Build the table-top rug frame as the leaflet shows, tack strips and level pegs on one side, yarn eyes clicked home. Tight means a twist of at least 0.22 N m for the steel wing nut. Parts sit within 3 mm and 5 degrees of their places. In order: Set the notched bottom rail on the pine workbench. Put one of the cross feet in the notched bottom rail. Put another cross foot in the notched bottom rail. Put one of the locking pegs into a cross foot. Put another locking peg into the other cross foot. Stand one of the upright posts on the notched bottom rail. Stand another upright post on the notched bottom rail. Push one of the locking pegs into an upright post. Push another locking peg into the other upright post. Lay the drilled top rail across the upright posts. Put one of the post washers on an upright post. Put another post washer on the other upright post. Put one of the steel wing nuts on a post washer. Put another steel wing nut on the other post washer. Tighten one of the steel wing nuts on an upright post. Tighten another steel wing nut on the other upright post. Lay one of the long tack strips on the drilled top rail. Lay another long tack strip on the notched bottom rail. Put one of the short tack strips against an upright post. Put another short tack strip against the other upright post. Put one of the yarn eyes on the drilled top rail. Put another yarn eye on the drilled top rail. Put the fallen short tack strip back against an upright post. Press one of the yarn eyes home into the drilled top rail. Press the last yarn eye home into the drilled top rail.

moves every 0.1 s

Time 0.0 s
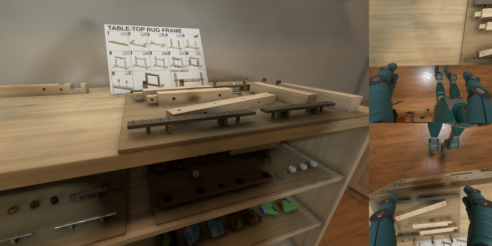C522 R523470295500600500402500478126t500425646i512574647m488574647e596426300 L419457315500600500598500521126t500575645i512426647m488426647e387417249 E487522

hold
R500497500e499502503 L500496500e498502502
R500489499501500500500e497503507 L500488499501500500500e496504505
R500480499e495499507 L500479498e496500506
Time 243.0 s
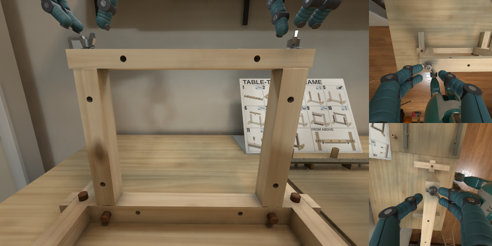C515 R540477317499600499526499403031t500476645i512523647m488524647e599436273 L467477316501600500600499503031t500524646i512477647m488477646e414412263 E500515

R499501500500444500500 L500502502500444500500
R499506500500447500500e501509504 L500506502500448500500e511491496
R500510500500467500500 L500510501500468500500e508494497
R500512500500488500500 L500512500500489500500
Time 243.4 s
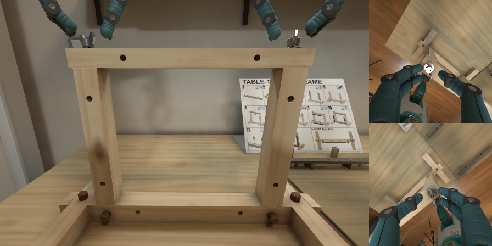C515 R540479317499600499576500435031t500476645i512523647m488524647e599439275 L467480317501600500581499558031t500524646i512477647m488477646e418408261 E500515

R500510500 L500510500
R500506500 L500506500
R500503500 L500503500
hold
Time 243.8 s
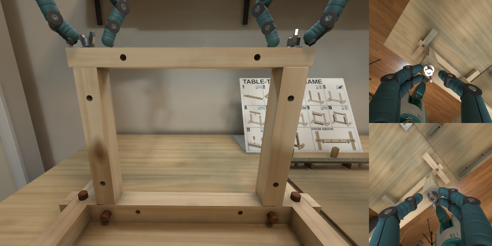C515 R540482317499600499577500436031t500476645i512523647m488524647e600440275 L467482317501600500581499559031t500524646i512477647m488477646e418409262 E500515

L500500500
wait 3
R500501500
L500501500
hold
hold
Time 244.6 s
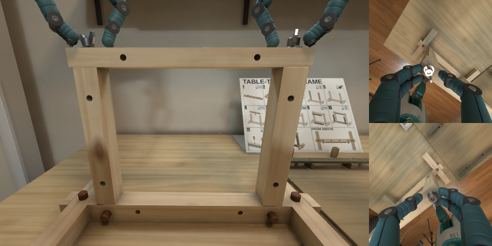C515 R540483317499600499577500436031t500476645i512523647m488524647e600440275 L467483317501600500581499559031t500524646i512477647m488477646e418409262 E500515

hold
R500500499t500505500i500494500m500495500 Lt500494500i500506500m500505500
R500500498 L499500501
R500500498t500505500i500494500m500495500 Lt500494499
Rt500505500i500494500m500495500 Lt500494499i500506499m500505500
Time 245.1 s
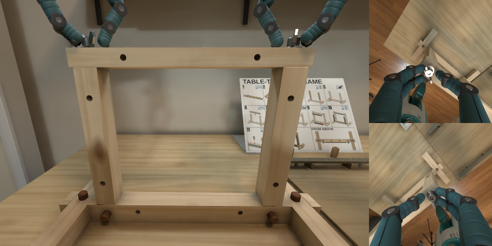C515 R540483316499600499577500436020t500481645i512517647m488519647e600440275 L466483317501600500581499559019t500518645i512482647m488481646e418409262 E500515

Rt500505500i500494500m500495500 Lt500494500i500506500m500505500
Rt500505500i500494500m500495500 Lm500505500
Rt500505500i500494500m500495500 Lt500496500i500499500m500505500
R501500500500504500500t500505500i500494500m500495500 L500500500500504500500t500499500m500505500
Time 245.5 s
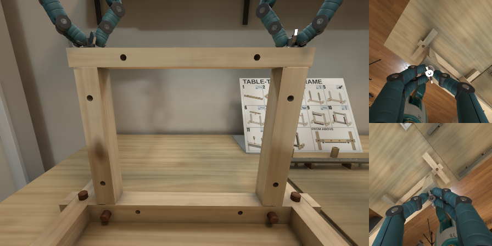C515 R540483316499600499577500436010t500486646i512511647m488514647e601440275 L466483317501600500581499559011t500514646i512485647m488487646e418409262 E500515

R501500500500523500500t500503500i500494500m500499500 L500500499500523501500m500505500
R501500500500544500500t500504498i500497498m500497498e500492496 L500500499500544501500t500501500m500505500e492508505
R501501500500555500500t500512495i500493496m500489496 L500500498500554500500m500505500
R501501499500557500500t500516492i500491495m500485494 L500500498500556499500m500505500
